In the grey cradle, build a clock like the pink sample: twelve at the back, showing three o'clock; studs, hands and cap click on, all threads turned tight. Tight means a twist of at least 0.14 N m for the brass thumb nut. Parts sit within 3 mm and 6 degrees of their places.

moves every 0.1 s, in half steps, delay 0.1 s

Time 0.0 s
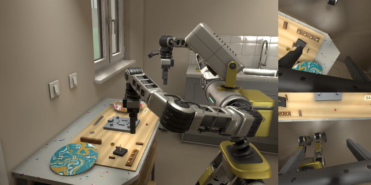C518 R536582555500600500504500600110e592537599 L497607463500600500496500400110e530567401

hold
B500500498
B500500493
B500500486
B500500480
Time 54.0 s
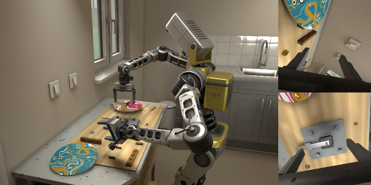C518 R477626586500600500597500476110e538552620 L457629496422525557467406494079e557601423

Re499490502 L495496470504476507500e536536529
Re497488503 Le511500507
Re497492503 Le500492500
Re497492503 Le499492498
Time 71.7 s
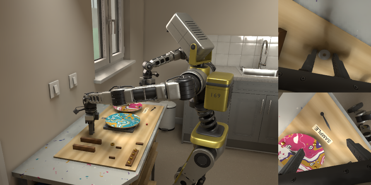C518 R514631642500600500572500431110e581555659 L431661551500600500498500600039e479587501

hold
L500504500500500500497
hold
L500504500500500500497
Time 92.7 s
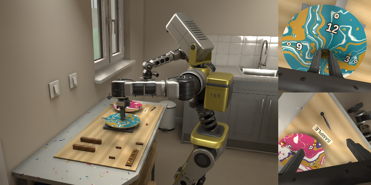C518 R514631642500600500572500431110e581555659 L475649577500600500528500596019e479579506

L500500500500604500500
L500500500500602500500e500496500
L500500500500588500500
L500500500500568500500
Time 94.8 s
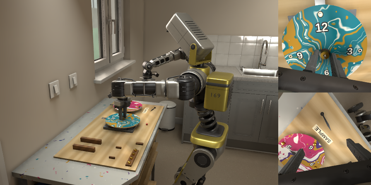C518 R514631642500600500572500430110e581555659 L475649577500600500545500589030e479579506

L500500500500394500500e500500500
L500500500500394500500
L500500500500394500500
L500500500500394500500e500502500
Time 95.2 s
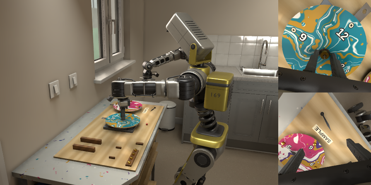C518 R514631642500600500572500430110e581555659 L475649577500600500466500594030e479579506

L500500500500396500500
L500500500500396500500e500498500
L500500500498394501500
L500500500500394500500
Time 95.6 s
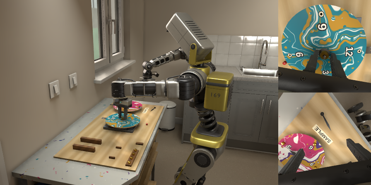C518 R514631642500600500572500431110e581555659 L475649577500600500409500542030e479579506

L502500499500394500500e500502500
L499500498500394500500
L500500500500394500500
L500502500500394500500e500500500
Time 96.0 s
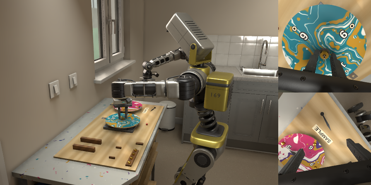C518 R514631642500600500572500431110e581555659 L475649577499600500407499463030e479580506

L500500500500396500500
L501498502500396500500
L500500500500394500500e500502500
L500500500500394500500
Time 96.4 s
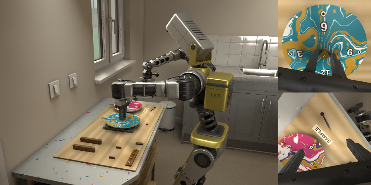C518 R514631642500600500572500431110e581555659 L475649577500600499461499408030e479580506

L500500500500394500500
L500500500500394500500e500500500
L500500500500394500500
L500500500500394500500
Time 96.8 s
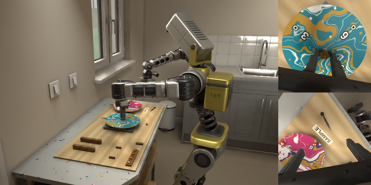C518 R514631642500600500572500431110e581555659 L475649577500600499540499408030e479581506

L500500500500398500500
L500500500501414502500e499500498
L500500500501432502500
L500500500500462500500
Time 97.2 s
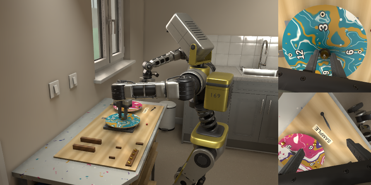C518 R514631642500600500572500430110e581555659 L475649577500600500590500456030e479582506

hold
hold
L500500500500500500470
hold
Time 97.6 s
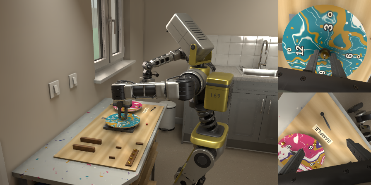C518 R514631642500600500572500430110e581555659 L475649577500600500594500466030e479582506

hold
hold
L500500500500506500500
L500500500500534500500
L500500500500564500500
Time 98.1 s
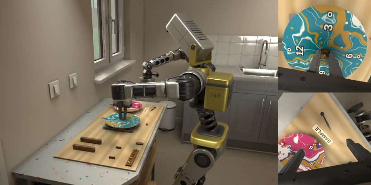C518 R514631642500600500572500431110e581555659 L475649577500600500593500464020e479582506

L500500500500588500500e500494500
L500500500500600500500
L500500500500604500500
L500500500500606500500e499494504
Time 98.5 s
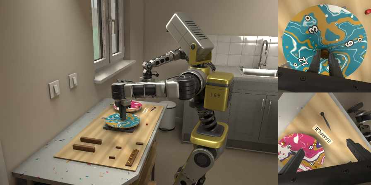C518 R514631642500600500572500431110e581555659 L475649577500600500556500417020e479581506

L500500500500606500500
L500500500500606500500
L500500500500606500500
L500500500500604500500e500496500
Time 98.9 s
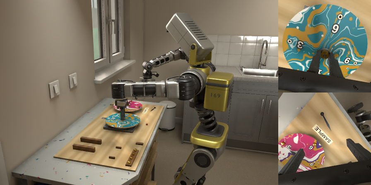C518 R514631642500600500572500431110e581555659 L475649577500600500479500402020e479581506

L500500500500604500500
L500500500498606501500
L499500498498606501500e500494500
L499500498500606500500
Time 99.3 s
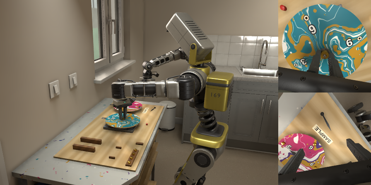C518 R514631642500600500572500430110e581555659 L475649577500600500415500447020e479580506

L499500498500606500500
L499500498498606501500e500494500
L499500498498606501500
L499500498498604501500
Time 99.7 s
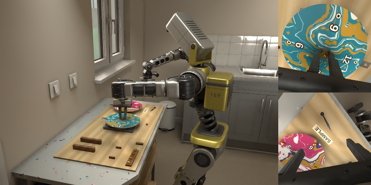C518 R514631642500600500572500430110e581555659 L475649577500600500403500524020e479580506

L499500498500604500500e499498498
L499500498500606500500
L500500500500606500500
L500500500500606500500e500496500
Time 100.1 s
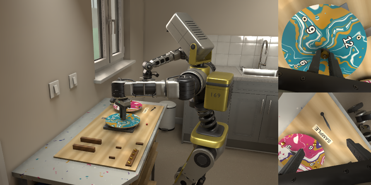C518 R514631642500600500572500431110e581555659 L475649577500600501450499586020e479579506

L500500500500606500500
L500500500500606500500
L500500500500606500500e500496500
L500500500500606500500
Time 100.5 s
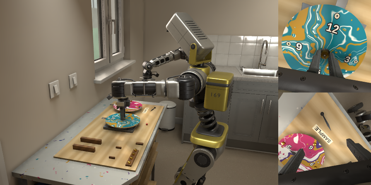C518 R514631642500600500572500431110e581555659 L475649577500600500527500596020e479579506

L500500500500604500500
L500500500500602500500e500498500
L500500500500588500500
L500500500500568500500
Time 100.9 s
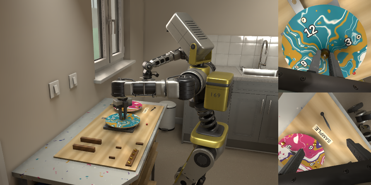C518 R514631642500600500572500431110e581555659 L475649577500600500588500548020e479579506

L500500500500538500500
hold
L500500500500502500500
hold
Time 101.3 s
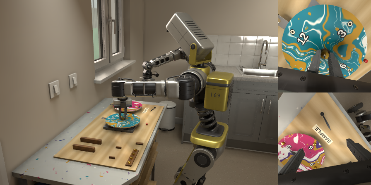C518 R514631642500600500572500431110e581555659 L475649577500600500598500518020e479579506

hold
L500500500500500500510
hold
hold
hold
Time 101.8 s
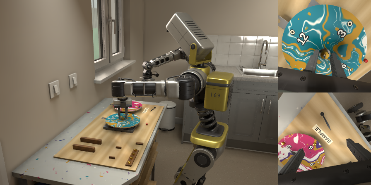C518 R514631642500600500572500430110e581555659 L475649577500600500598500518030e479579506

L500500500500494500500
L500500500500464500500e499494498
L500500500500430500500
L500500500500408500500
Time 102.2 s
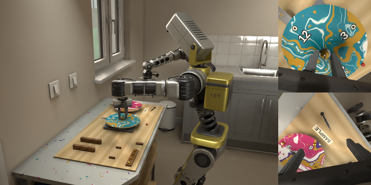C518 R514631642500600500572500430110e581555659 L475649577500600500593500536030e479578506

L500500500500396500500
L500502500500390500500e500496500
L500500500500388500500
L501500502500388500500
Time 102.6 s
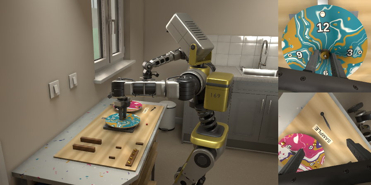C518 R514631642500600500572500431110e581555659 L475649577500600500540500592030e479579506

L500500500500388500500
L500500500500388500500e500498500
L500500500500388500500
L500500500500390500500
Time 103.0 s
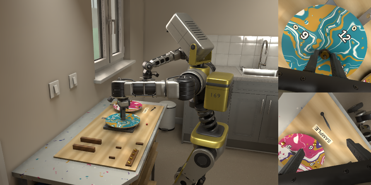C518 R514631642500600500572500430110e581555659 L475649577500600500457500590030e479579506

L500500500500390500500
L500500500500388500500e500498500
L500500500500388500500
L500500500500388500500
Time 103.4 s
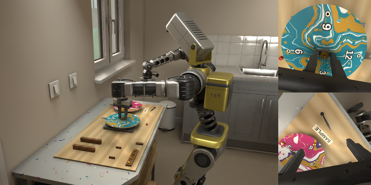C518 R514631642500600500572500430110e581555659 L475649577499600500404499528030e479579506

L500500500499388498500e501502502
L499500498499388498500
L500500500500388500500
L500502500500388500500e500502500
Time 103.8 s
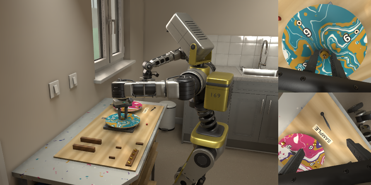C518 R514631642500600500572500430110e581555659 L475649577500600500416500446030e479580506

L500500500500390500500
L500498500500390500500
L500500500500388500500e500502500
L500500500500388500500
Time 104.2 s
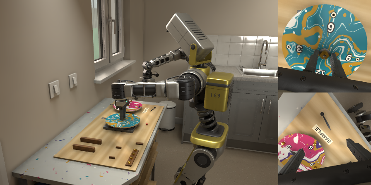C518 R514631642500600500572500431110e581555659 L475649577500600500484500401030e479581506

L500500500500392500500
L500500500500408500500
L500500500500428500500e500498500
L500500500500460500500
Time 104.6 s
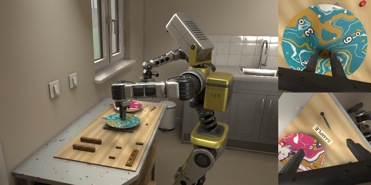C518 R514631642500600500572500431110e581555659 L475649577500600500555500417030e479582506

L500500500500486500500
hold
hold
L500500500500502500469
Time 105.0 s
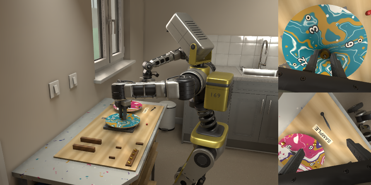C518 R514631642500600500572500430110e581555659 L475649577500600500565500424030e479581506

hold
hold
hold
L500500500500506500500
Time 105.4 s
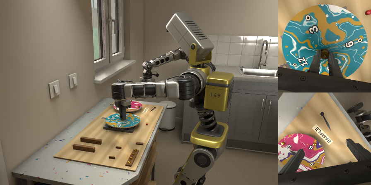C518 R514631642500600500572500430110e581555659 L475649577500600500565500424019e479581506

L500500500500536500500
L500500500500568500500
L500500500500592500500
L500500500500606500500e499490504
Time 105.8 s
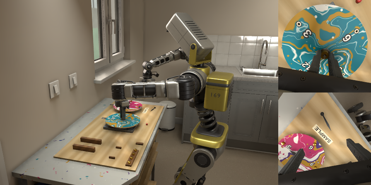C518 R514631642500600500572500431110e581555659 L475649577500600500534500406019e479582506

L500500500500610500500
L500500500500612500500
L500500500500612500500
L500500500500612500500e500496500
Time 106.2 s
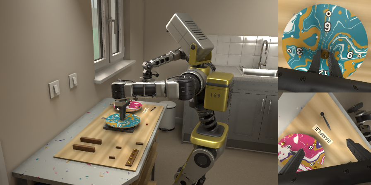C518 R514631642500600500572500431110e581555659 L475649577500600500453500412019e479581506

L499500498500612500500
L499500498500612500500
L499500498500612500500e499496498
L499500498500612500500
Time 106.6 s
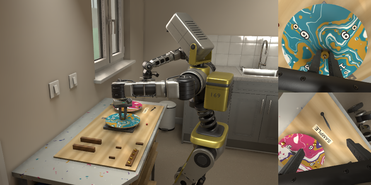C518 R514631642500600500572500430110e581555659 L475649577500600500403500478019e479580506

L499500498498610501500
L499502498498610501500e500494500
L499500498500612500500
L499500498500612500500
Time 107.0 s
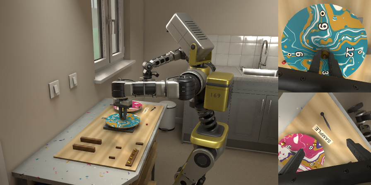C518 R514631642500600500572500430110e581555659 L475649577500600500418500558019e479579506

L500500500500612500500e500496500
L500502500498612501500
L498500501500612500500
L498500499500612500500e499496498
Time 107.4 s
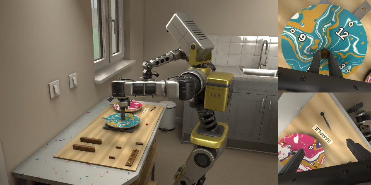C518 R514631642500600500572500431110e581555659 L475649577500600500490500599019e479579506

L498500501500612500500
L498500501500612500500
L500500500500612500500e500496500
L500500500501608502500
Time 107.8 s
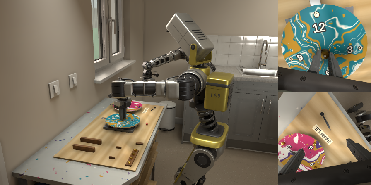C518 R514631642500600500572500431110e581555659 L475649577501600500568500573019e479579506

L500500500500592500500
L500500500500572500500
L500500500500540500500
L500500500500514500500
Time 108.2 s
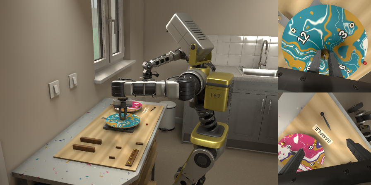C518 R514631642500600500572500431110e581555659 L475650577500600500598500520019e479579506

hold
hold
L500500500500500500511
hold
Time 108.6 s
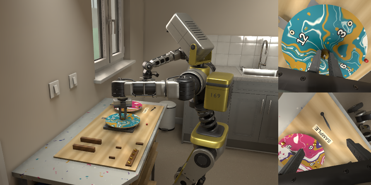C518 R514631642500600500572500430110e581555659 L475650577500600500599500517022e479579506

hold
hold
L500500500500494500500
L500500500500464500500e500496500
L500500500500430500500
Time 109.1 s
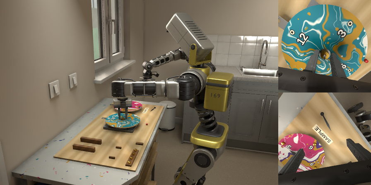C518 R514631642500600500572500430110e581555659 L475650577500600500598500519030e479579506

L500500500500408500500
L500502500500396500500e500498500
L500500500500390500500
L500500500500388500500
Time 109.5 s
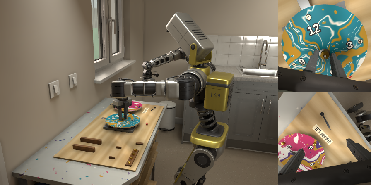C518 R514631642500600500572500430110e581555659 L475650577500600500567500574030e479579506

L500500500500388500500e500502500
L500500500500388500500
L501500502500388500500
L500500500500388500500e500500500
